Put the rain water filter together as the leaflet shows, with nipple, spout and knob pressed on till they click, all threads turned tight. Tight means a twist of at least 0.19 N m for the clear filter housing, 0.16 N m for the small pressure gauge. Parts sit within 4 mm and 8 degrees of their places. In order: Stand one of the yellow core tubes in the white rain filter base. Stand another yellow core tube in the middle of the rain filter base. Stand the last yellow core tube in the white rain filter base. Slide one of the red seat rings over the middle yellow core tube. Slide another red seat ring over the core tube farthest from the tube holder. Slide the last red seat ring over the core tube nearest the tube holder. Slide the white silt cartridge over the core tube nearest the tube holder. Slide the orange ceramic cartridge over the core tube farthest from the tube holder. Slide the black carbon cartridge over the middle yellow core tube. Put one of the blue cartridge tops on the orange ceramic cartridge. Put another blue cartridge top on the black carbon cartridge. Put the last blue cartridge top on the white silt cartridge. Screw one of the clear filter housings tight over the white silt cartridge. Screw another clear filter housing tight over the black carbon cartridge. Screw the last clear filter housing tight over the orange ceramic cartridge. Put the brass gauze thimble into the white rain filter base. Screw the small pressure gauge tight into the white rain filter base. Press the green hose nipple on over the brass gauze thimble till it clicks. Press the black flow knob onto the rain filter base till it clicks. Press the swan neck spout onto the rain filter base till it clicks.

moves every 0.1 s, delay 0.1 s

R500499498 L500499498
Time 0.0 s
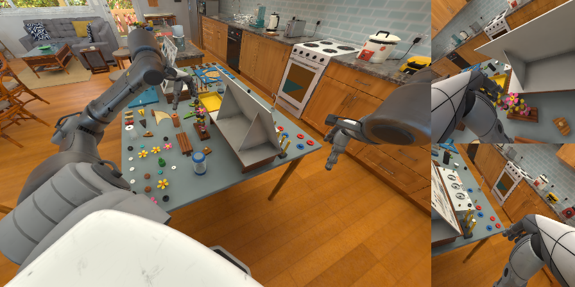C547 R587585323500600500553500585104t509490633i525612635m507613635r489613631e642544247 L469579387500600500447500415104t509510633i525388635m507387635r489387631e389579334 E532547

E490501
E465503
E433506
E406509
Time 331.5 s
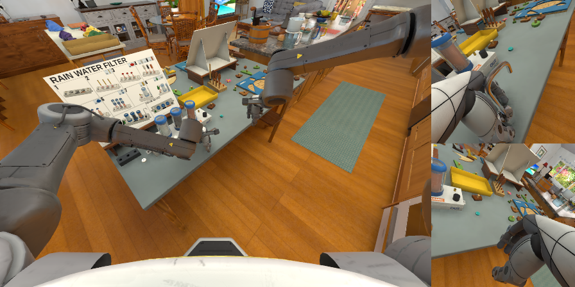C550 R540604373500600500500500600034t514526634i526576635m507575635r489543571e608508315 L490641367524597495514491401045t514480634i526419635m506418635r489456571e397567324 E500550

hold
L499500498t501496500i500504500m500503500
Lt501494500i500505500m500505500
Li500505500
Lt501496500i500505500m500505500
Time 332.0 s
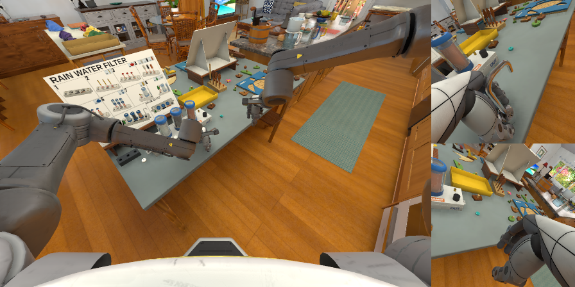C550 R540604373500600500500500600034t514526634i526576635m507575635r489543571e608508315 L490642367524597495514491401037t514475634i526423635m506422635r489456571e397567323 E500550

Lt501496500i500505500m500505500
Li500505500m501505500
Lt501496500i500505500m501505500
Lt500501500i500501500m500505500
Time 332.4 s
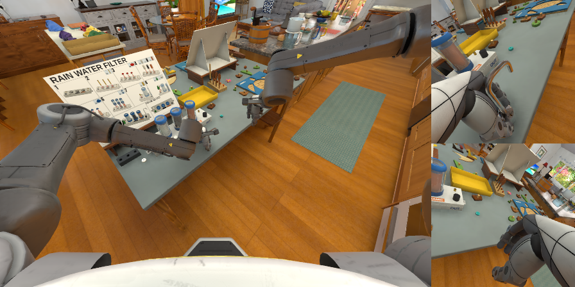C550 R539604373500600500500500600034t514526634i526576635m507575635r489543571e608508315 L490642367524597495514491401028t515472634i526428636m507428635r489456571e397567323 E500550

Lm500505500
Lt501495499i499504499m500501499
Lt501487497i499507498m500502498r500500497
L500498500t501487498i499506499
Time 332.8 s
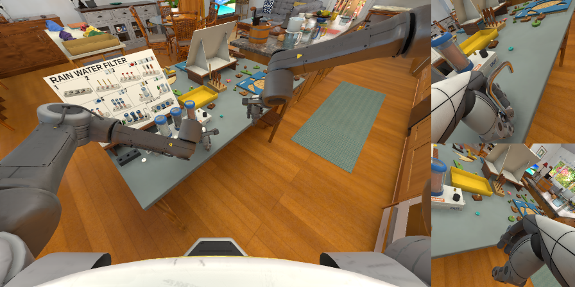C550 R539604373500600500500500600034t514526634i526576635m507575635r489543571e608508315 L490642367524597495514491401027t515473634i526430636m507430635r489456571e397567323 E500550

L500488504t501487498m499504499r500500497
L499475510t501487497i499507498r500500497
L497465521t501487497i499509498r500500497e502473506
L495460531t501487496i499510497m500506498r500500497e504468507
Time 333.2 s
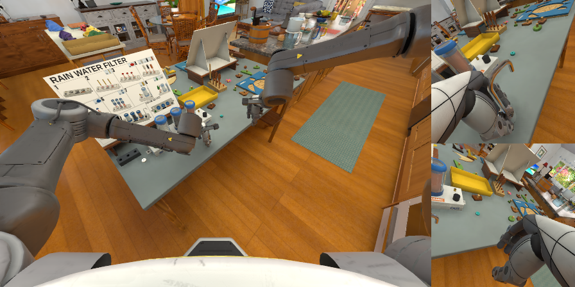C550 R540604373500600500500500600034t514526634i526576635m507575635r489543571e608508315 L489635370524597494514491401025t515470634i526429636m506430635r489456567e397564324 E500550

L494458537500499500500t501485496i498510497r500499497e504468506
L494459537t501484495i498511496m500506497r500499497e505471505
L494460538500499500500t501483496i498511497r500499497e509473507
Re499501502 L494460539501498500500t501483495e511475506
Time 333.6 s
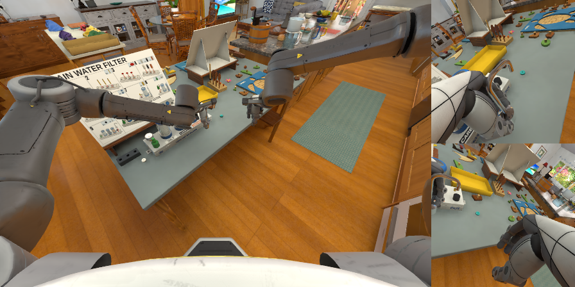C550 R540604373500600500500500600034t514526634i526576635m507575635r489543571e608508315 L487618386524597494515491402024t515470634i526429635m506431634r489455563e398550326 E500550

L493461539t501483495m500505498r500499498
R500499498 L493463540501499501500t501484495
L492464541500498501500t501484496r499498499
L492464542t501484496
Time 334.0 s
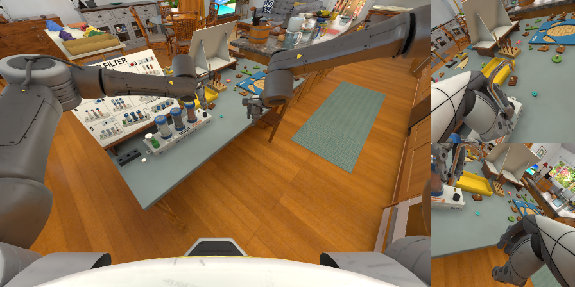C550 R540604373500600500500500600034t514526634i526576635m507575635r489543571e608508315 L484602404523597495517491402024t515470634i526429636m506431634r489454561e403540328 E500550

L492466543501499500500t500484496e523487507
L491469544501499500500t500484496e528490508
L490473545501498500500t500484496e535494510
L489478547t500484496e542499510
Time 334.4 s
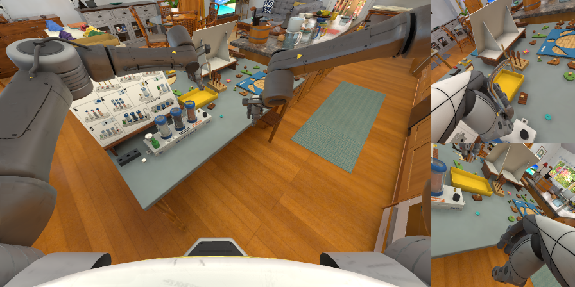C550 R540604373500600500500500600034t514526634i526576635m507575635r489543571e608508315 L480589423524597494518490402024t515470634i526429636m506431634r488453560e412534331 E500550

L487489546502498500500t500484496
L486504542t500484496m500505499
L487525524501498501500t500484496
L490543503501498501500t500484495
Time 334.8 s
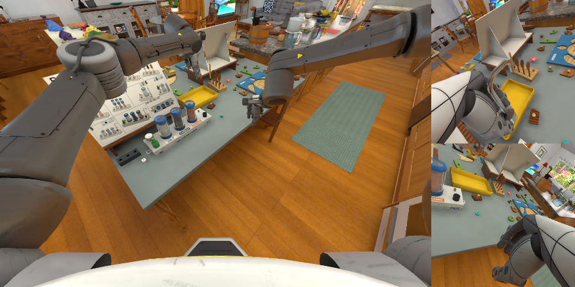C550 R540604373500600500500500600034t514526634i526576635m507575635r489543571e608508315 L475586442525597495520490403024t515470634i526429636m506431635r488453560e431536336 E500550

L492551487t500484495
L494551477501499500500t500484496e471523496
L497549471501498500500t500486496e472521496
L500547469t499489497i498509497m501503499e476523495
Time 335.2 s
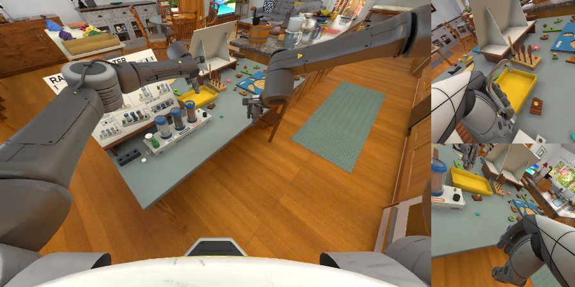C550 R540604373500600500500500600034t514526634i526576635m507575635r489543571e608508314 L473608437524597496522491403024t515470634i526429636m506431635r488453560e425546335 E500550

L502542475t499487497i498510497e486524496
L501535485t499488497i498509497e497522498
L500522492t499488497e502514499
Lt499486497
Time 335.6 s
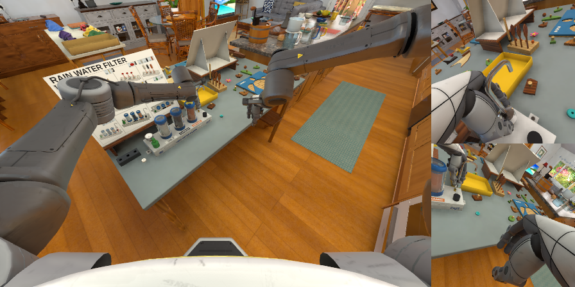C550 R540604373500600500500500600034t514526634i526576635m507575635r489543571e608508315 L473625429524597497523491403025t515471634i526429635m507431635r488453560e416554333 E500550

Lt500485496i499510497m500504498
Lt500483495i498511497m499505498
Lt500483495i498511497
Lt500483495
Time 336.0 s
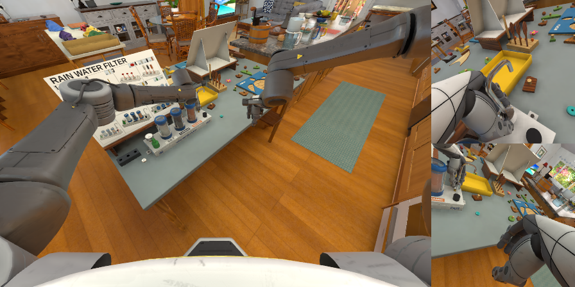C550 R540604373500600500500500600034t514526634i526576635m507575635r489543571e608508315 L473626428524597497523491403024t515470634i526429635m507431635r488453560e416555333 E500550

L499500499t499484496
L499503498501502500500t499484496
L498505498t499484496
L498504498501501499500t499484496
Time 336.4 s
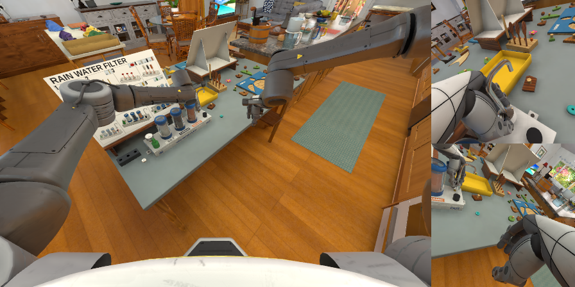C550 R540604373500600500500500600034t514526634i526576635m507575635r489543571e608508315 L473627428524597497521492403024t515470634i526429636m506431635r488453560e415556332 E500550

L499503499t499484496
L500503499t499484496
L500504499t499484495
L500505498t499484495
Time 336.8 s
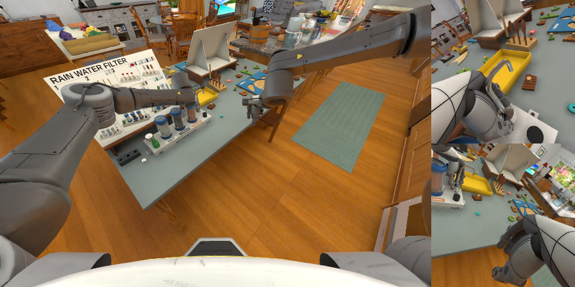C550 R540604373500600500500500600034t514526634i526576635m507575635r489543571e608508315 L473629429525597498521492403024t515470634i526429636m506431635r488453560e415558332 E500550

L500506498t499484496
Lt499484496
Lt499484496
Lt499483495m501504499
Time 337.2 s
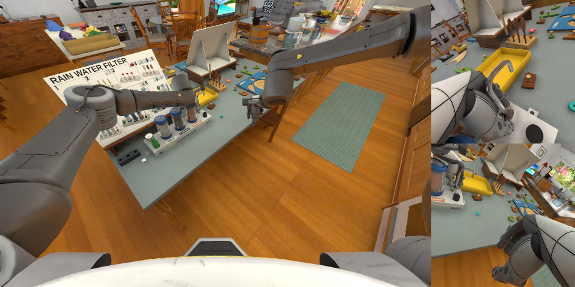C550 R540604373500600500500500600034t514526634i526576635m507575635r489543571e608508315 L473631428524597497521492403024t515471634i526430635m506431635r488453560e415559332 E500550

Lt498483495
Lt498483495
Lt499481494i498512496m500506498
Lt501465486i497520493m499514494r501501501
L500500498t505449473i496529488m498522489
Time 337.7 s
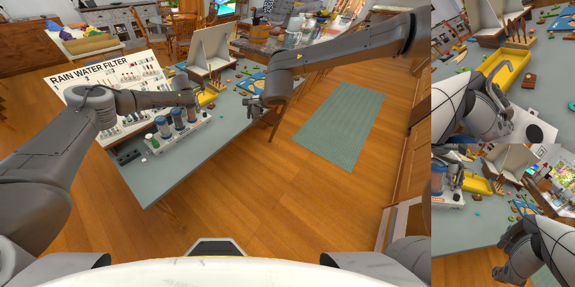C550 R540604373500600500500500600034t514526634i526576635m507575635r489543571e608508315 L473631429524597498521492403024t515470634i526430635m507431635r488453560e415559332 E500550

L500502498t506448471i496530486m498523488
L500505499t506447471i493531486m499524488
L500508499t506448471m502523488r500500499
L499511499t506448470i495532486
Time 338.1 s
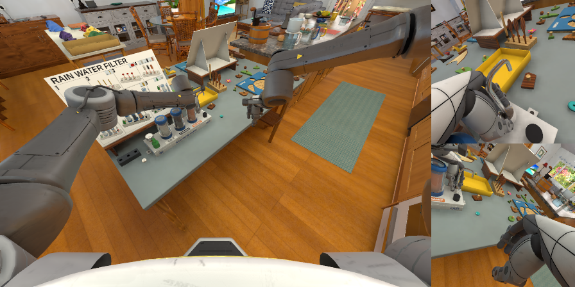C550 R540604373500600500500500600034t514526634i526576635m507575635r489543571e608509315 L472632429524597498521493403021t515469634i527430635m504434634r489454561e415560333 E500550

L501513499t506447470m500522489
L502515499t508447469i492528488m498523487
L502516498t508446469m498523488
L502517498t508446469
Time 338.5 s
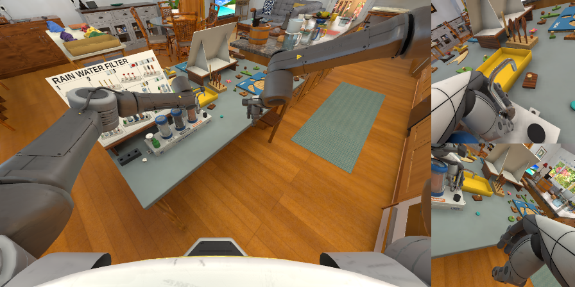C550 R540604374500600500500500600034t514526634i526576635m507575635r489543571e608509317 L472633430524597499521494403021t515470634i528431635m507434633r489454560e416561334 E500550

Lt508447469
Lt508446469m498521490
L504513498t508446469
Lt508447469
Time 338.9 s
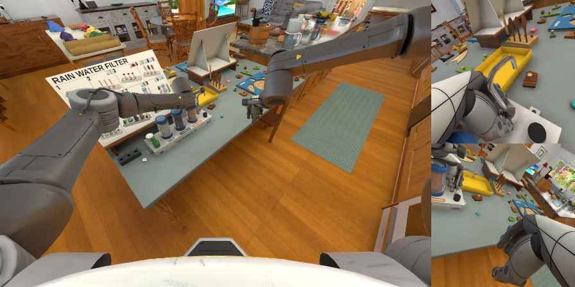C550 R540604374500600500500500600034t514526634i526576635m507575635r489543571e608509317 L472634430524597499521493402018t515469634i527431635m504439631r489454560e416562333 E500550

Lt508447469m503513492
L503508499t508447469m503511493
L503502498t508447469m503510494
L504498499t508448469
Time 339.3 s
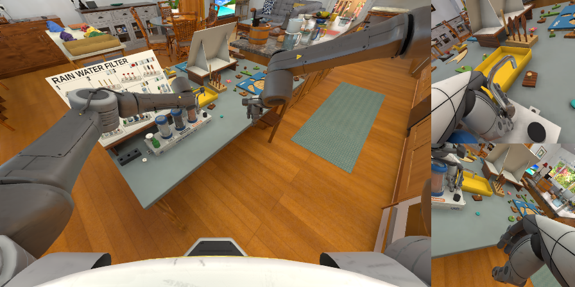C550 R540604374500600500500500600034t514526634i526576635m507575635r489543571e608509316 L472633430524597498521493403015t515469634i527431635m502444629r489454560e416561333 E500550

L504496499t508448470i494530487
L504495499t508448470
Lt508448470i493530487
Lt508449470m502502500
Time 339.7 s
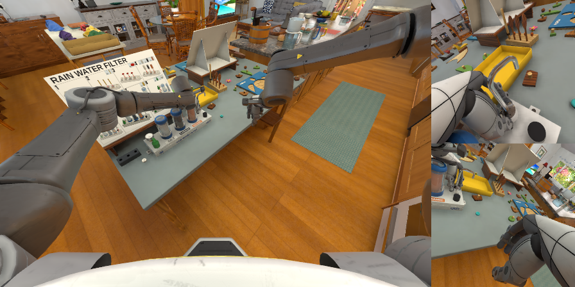C550 R540604373500600500500500600034t514526634i526576635m507575635r489543571e608509315 L472633428524597497522492403010t516467634i531431636m504451626r489454560e416560332 E500550

Lt508449470i490531486m502499502
Lt506453476i492528489m501500501
Lt502480493i496512496m500501499
L505497501t500501500i500501500m499501499
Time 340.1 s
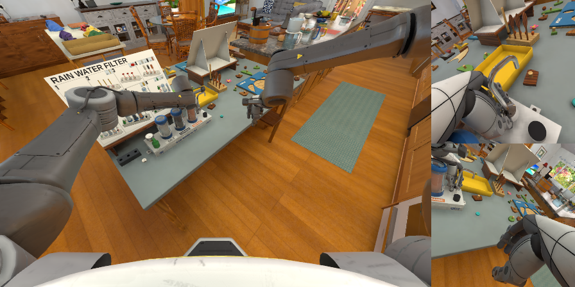C550 R540604373500600500500500600034t514526634i526576635m507575635r489543571e608508315 L472633428523597497522492403011t516466634i530429636m505450627r489454560e416560332 E500550

Lt500501500i500500499m499500499
Lt500500499
Lt500499499i500499500m499498500
L504497499501501500500t500501499i499498500m499494502r500500501
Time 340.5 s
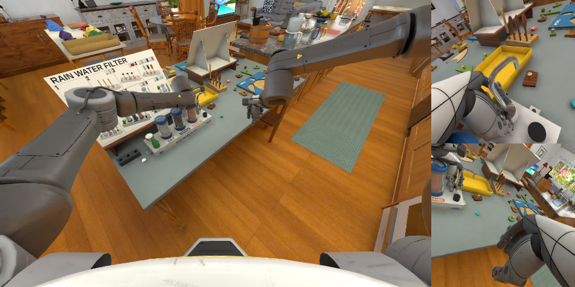C550 R540604373500600500500500600034t514526634i526576635m507575635r489543571e608508315 L472633428524597497522492403014t515470634i530428635m504451626r489454560e416560332 E500550

Lt499504499i498495500m498486505r500501503
L504497499t499507500i497493500m499476509r500501506
Lt498510500i497494500m501466510r500501506
L504496498m506467508r500501506
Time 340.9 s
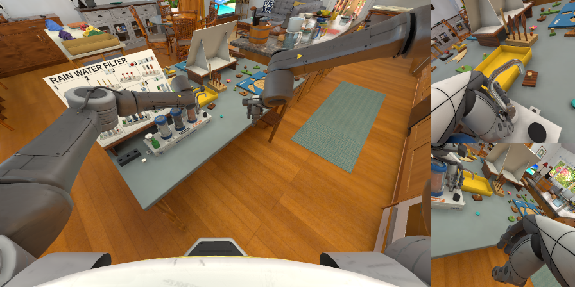C550 R540604373500600500500500600034t514526634i526576635m507575635r489543571e608508315 L472633428524597497521492403030t515474634i528422636m503434632r489455565e416560332 E500550

L500488498t500503500i499500500m504487503r500501505e501493501
L499477499t500498501m502501501e499486501
L499462499m499509499e497477501
L499451499t500498500
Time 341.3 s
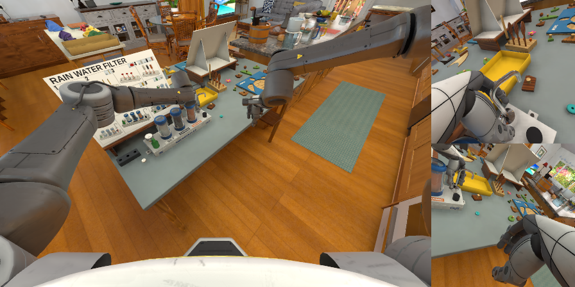C550 R540604373500600500500500600034t514526634i526576635m507575635r489543571e608508315 L473626428524597498521493402043t514479634i526421636m507417636r489456571e415557332 E500550

L501444501500500501500
L502444504500500502500
L505445501500500504500e511470502
L507445494500501505500e510466501
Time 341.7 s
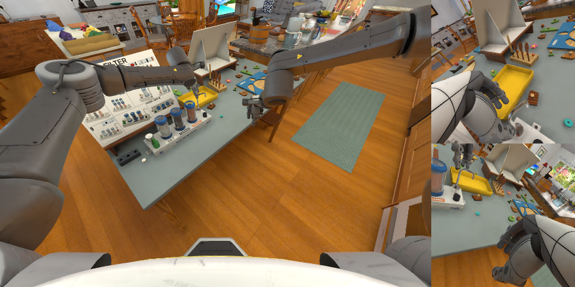C550 R540604373500600500500500600034t514526634i526576635m507575635r489543571e608508315 L473603430522597498521493403039t514477634i526421636m507421635r489456571e414544333 E500550

L508450481500501505500
L509458467500500505500
L510471456501500506500
L511484449500500506500
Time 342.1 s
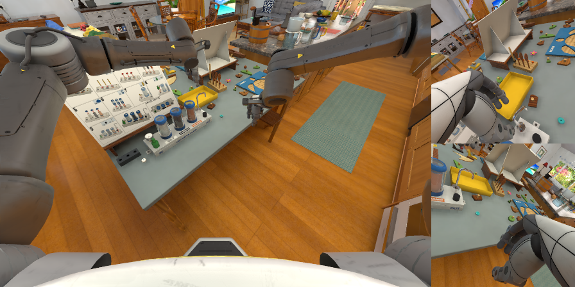C550 R540604373500600500500500600034t514526634i526576635m507575635r489543571e608508315 L477583420515599499521496402039t514477634i526421636m507421635r489456571e412530331 E500550

L510496446499501506500e489486493
L510503446500501506500i500501500e491489494
L510510445500500505500e494494496
L510514446499500505500
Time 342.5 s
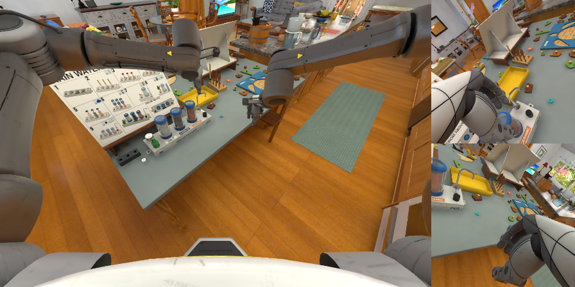C550 R540604373500600500500500600034t514526634i526576635m507575635r489543571e608508315 L481582398506600501521500402039t514477634i526422636m507421635r489456571e406523327 E500550

L509516451499500504500
L507515458499500503500
L504511473499500502500
hold
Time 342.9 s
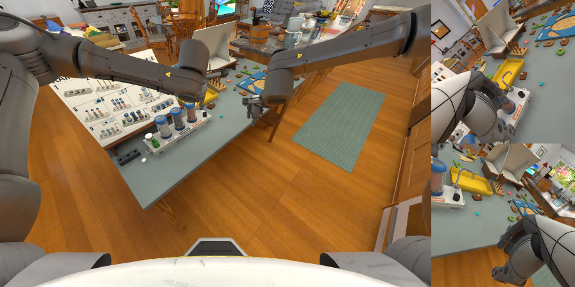C550 R540604373500600500500500600034t514526634i526576635m507575635r489543571e608508315 L484588379501600501521501402039t514477634i526422636m507421635r489456571e404523327 E500550

hold
hold
hold
hold
L500500498
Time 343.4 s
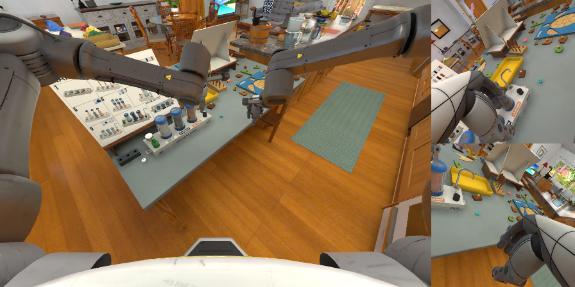C550 R540604373500600500500500600034t514526634i526576635m507575635r489543571e608508315 L485589378500600500521500402039t514477634i526422636m507421635r489456571e405523327 E500550

L500500498
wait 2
L495499515499501498500t500502500i500498500m500498500e499502500
L491500532499502496500e497505500
L488500543499503495500t500501500
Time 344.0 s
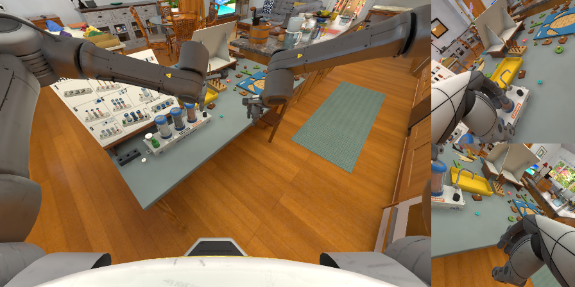C550 R540604373500600500500500600034t514526634i526576635m507575635r489543571e608508315 L484589383502600499520499402041t514478634i526421636m507420635r489456571e404523327 E500550

L487500546500503495500
L487501547500503494500
L488501546500503494500
L488503546500503493500e507513505
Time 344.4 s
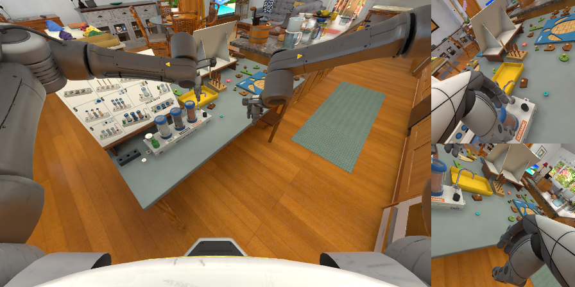C550 R540604373500600500500500600034t514526634i526576635m507575635r489543571e608508315 L479590402509599497515495401042t514479634i526420636m507419635r489456571e403527327 E500550

L488506545500503493500e512513507
L488510542499504493500
L489514538499504493500
L491517529500502494500
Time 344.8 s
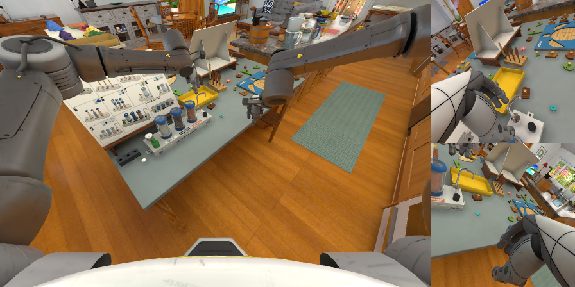C550 R540604373500600500500500600034t514526634i526576635m507575635r489543571e608508315 L475593421519598493509491401042t514479634i526420636m507419635r489456571e408533330 E500550

L494521518
L497524509
L499526503
L500527500
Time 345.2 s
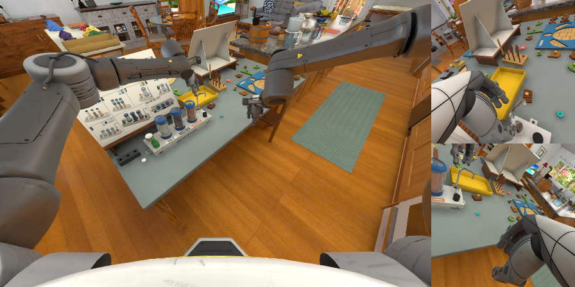C550 R540604373500600500500500600034t514526634i526576635m507575635r489543571e608508315 L473603428523597492508490401042t514479634i526420636m507419635r489456571e412541332 E500550

L499528499e506518502
L499528499e507517502
L500527499e508518502
L500527498e508518502
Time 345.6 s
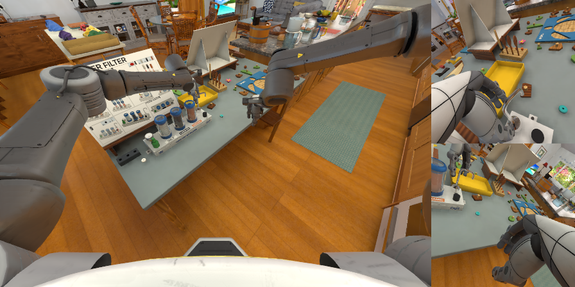C550 R540603373500600500500500600034t514526634i526576635m507575635r489543571e608508315 L473615428523597493508491401042t514479634i526420636m507419635r489456571e413547332 E500550

L499527498
L499524498
L499523497
L499518498
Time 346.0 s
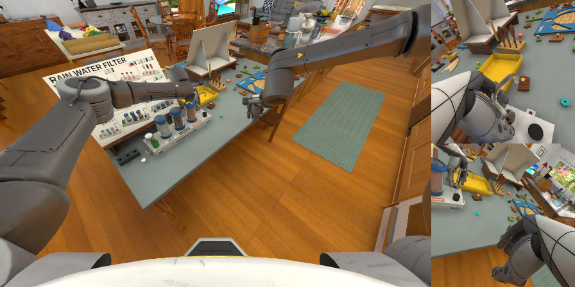C550 R540603373500600500500500600034t514526634i526576635m507575635r489543571e608508314 L473626428522597492508490401041t514478634i526420636m507419635r489456571e415554333 E500550

L499513498
L499507498t500502500
L499502498
hold
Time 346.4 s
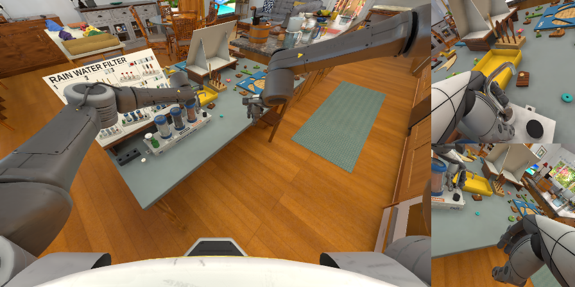C550 R540603373500600500500500600034t514526634i526576635m507575635r489543571e608508314 L473631428522597492508490401042t514478634i526420636m507419635r489456571e416558332 E500550

hold
L499498498t500497500i500504500m500503500
L499496498t501495500i500506500m500505500
Li500506500
Lt501496500i500506500m500505500
Lt501497500i500506500m500505500
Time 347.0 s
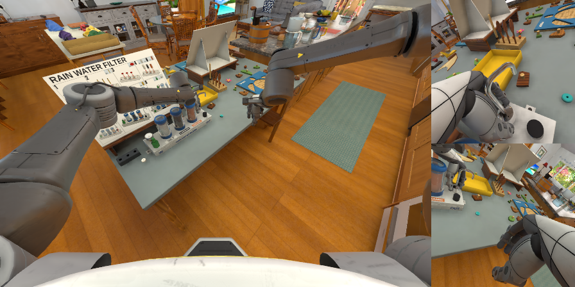C550 R540603373500600500500500600034t514526634i526576635m507575635r489543571e608508315 L473631428522597493508491401033t515474634i526426636m507424635r489456571e416558332 E500550

Lt501497500i499506500m500505500
Lt500501500i499501499m500505500
Lm500505500
Lt500498500i500504499m501500500
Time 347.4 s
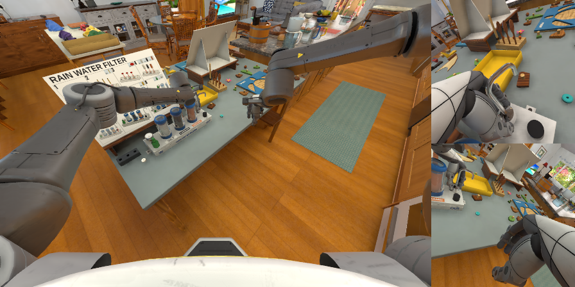C550 R540603373500600500500500600034t514526634i526576635m507575635r489543571e608508315 L473630429523597493508491401027t515473634i526429636m507429635r489456571e416558332 E500550

L500499497500499500500t502478494i499514497m500509496r500500499
L500499497500494500500t505460484i497523493m499518491r500500497
L500499497500489500500t506453477i495527489m498523488
L500499497500486500500t506452475i495528488m498524487r500500497
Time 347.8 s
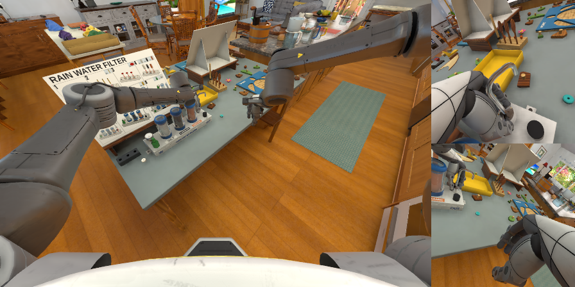C550 R540603373500600500500500600034t514526634i526576635m507575635r489543571e608508314 L473630428523597494512491401023t515470634i527431636m507431635r489456569e416558332 E500550

L499500498500486500500t507449472i496532486m500526486r500500497e510501503
L499500498500487500500t507450472i496533485m505521489r500500497
L501499498500488500500t507450472m505517491r500500497
Lt506451472m502520488r500499497
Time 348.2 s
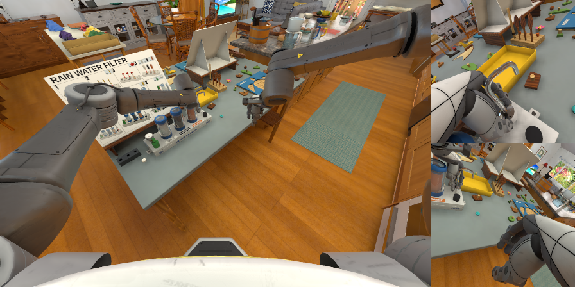C550 R540603373500600500500500600034t514526634i526576635m507575635r489543571e608508315 L472631428523597499531491405019t516468633i530430636m504435634r489456565e417558333 E500550

L503500500500498499500t506452472i490533484m500521488r500499497
Lt506451472i491534484m503518490
Lt506451472i491535483m505515492r500499498
Lt504462483i493527489m503514493
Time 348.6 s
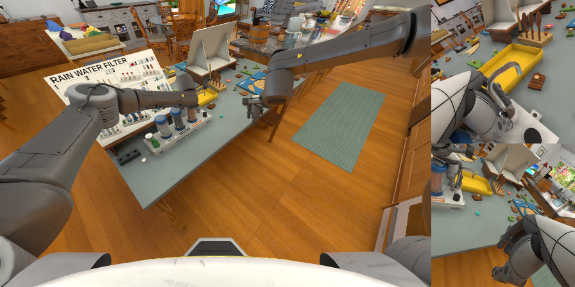C550 R540604373500600500500500600034t514526634i526576635m507575635r489543571e608508315 L472631428524597500537491408018t516467633i529429636m502437633r489455562e417558333 E500550

L501500499t501486496i498510497m501504498r500500501
L501501498t500500499i499499500m499501499
Lt500500499i499499500m499500500
L499500498i500499500m500499500
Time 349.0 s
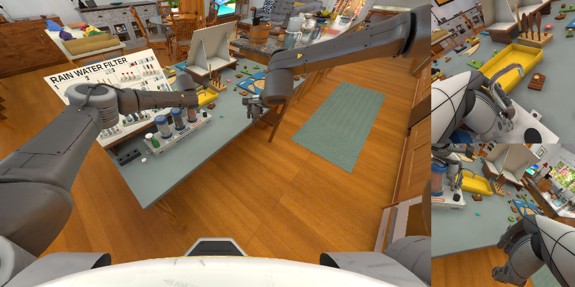C550 R540604373500600500500500600034t514526634i526576635m507575635r489543571e608508315 L472631428524597501537491408020t515469633i530429636m503437633r489455562e417558333 E500550

Lt500499500i500499500m499499500
Lt500501500i500497500m499497500
Lt499505500i499494499m500491501r500501502
Lt498509501i497493499m502487502r500501505
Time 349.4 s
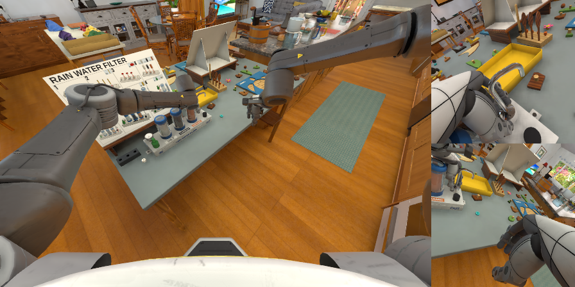C550 R540604373500600500500500600034t514526634i526576635m507575635r489543571e608508315 L472631428524597500537491408025t515471633i530425636m502434633r489455562e417558333 E500550

Lt499506501i497496499m503490502r500501506
Li497499500m503495501r500501506
L500496499i499501500m503498501
L500493499500501501500t500499500i499501500r500500502
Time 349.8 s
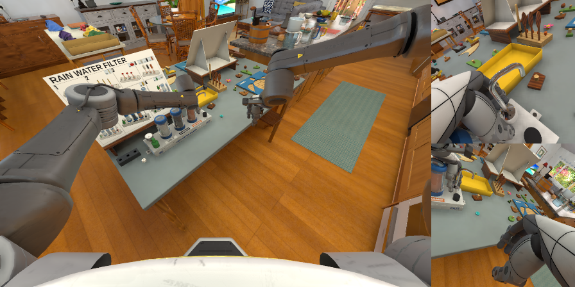C550 R540604373500600500500500600034t514526634i526576635m507575635r489543571e608508315 L472631428524597500537491408041t514478634i526420635m505422635r490457570e417558333 E500550

L501491499501504504500
L503491499502508507500r500500501
L505491499502510509500
L504491499502510509500
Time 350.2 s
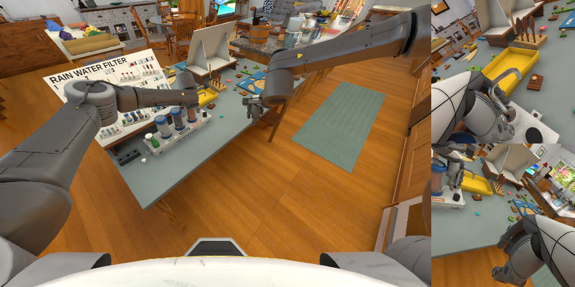C550 R540604373500600500500500600034t514526634i526576635m507575635r489543571e608508315 L473628428517599500530495405040t514477634i526421635m507422636r490457571e417556333 E500550

L502494499501507505500
hold
L500499498500500500500
hold
